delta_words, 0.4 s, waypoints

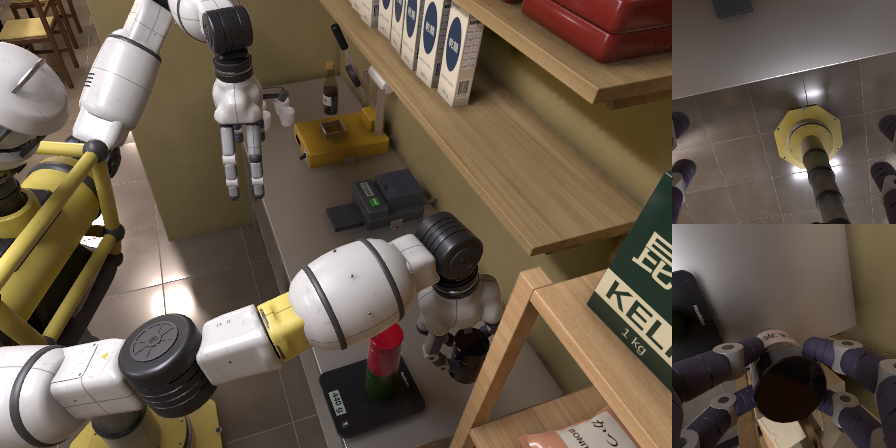R 279 904 554, 29 96 2, 96 -29 6, 41, tips 31 -33 233, 29 33 233, -29 36 233, -29 -37 234. L -224 754 1003, 0 100 0, 10 0 -100, 202, tips 29 117 235, 29 -117 235, -29 -117 235, -29 117 235. Camera 1123, 0 70 72, 100 0 0

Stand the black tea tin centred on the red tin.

R left 73 up 144 away 8 tipleft 2 close 15t499526490i500463485m500462486r500540484 L right 0 tipaway 0
